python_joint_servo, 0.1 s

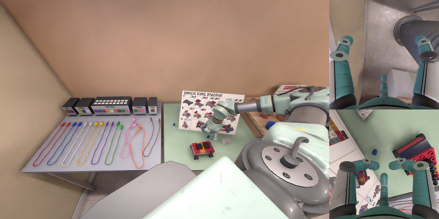R joints 80 89 -119 111 -124 63 98, 283 -505 84, 1 0 -100, -4 100 0, 25, tips 0 -20 132, 18 10 133, -18 10 132. L joints 128 86 -94 130 -127 151 -88, 269 407 429, 0 0 -100, 26 -97 0, 142, tips 0 82 147, 71 -41 147, -71 -41 147. Torso joints 465. Base. Head -31 45. Camera 93 -42 723, 60 -36 -71, -51 -86 0
right.servo_j([1.402, 1.552, -2.081, 1.939, -2.158, 1.099, 1.715])
right.gripper.move(0.025)
right.move_thumb(0.000, -0.020, 0.132)
right.move_index(0.018, 0.010, 0.133)
right.move_middle(-0.018, 0.010, 0.132)
left.servo_j([2.234, 1.504, -1.635, 2.273, -2.216, 2.629, -1.539])
left.gripper.move(0.142)
left.move_thumb(0.000, 0.082, 0.147)
left.move_index(0.071, -0.041, 0.147)
left.move_middle(-0.071, -0.041, 0.147)
torso.move(0.465)
base.move(0.000, 0.000, 0.000)
head.move(-0.540, 0.787)

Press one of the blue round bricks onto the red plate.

right.servo_j([1.323, 1.483, -2.109, 1.758, -2.033, 0.934, 1.816])
right.move_thumb(0.000, -0.020, 0.133)
right.move_index(0.017, 0.010, 0.133)
